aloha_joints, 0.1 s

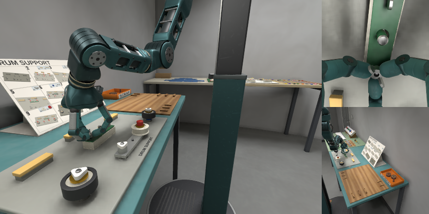R joints -76 28 71 -39 -99 -94, 248 421 32, -3 -1 -100, -96 27 2, 11, tips 0 -13 136, 13 8 136, -11 6 136. Torso joints 774. Base. Camera -78 720 234, 33 -90 -28, -94 -34 -1
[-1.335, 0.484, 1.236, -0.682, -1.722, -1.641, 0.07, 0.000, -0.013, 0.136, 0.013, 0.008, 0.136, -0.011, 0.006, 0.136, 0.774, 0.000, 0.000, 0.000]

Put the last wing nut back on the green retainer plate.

[-1.335, 0.484, 1.225, -0.681, -1.713, -1.633, 0.00, 0.000, -0.011, 0.134, 0.005, 0.004, 0.131, -0.004, 0.004, 0.132, 0.774, 0.000, 0.000, 0.000]
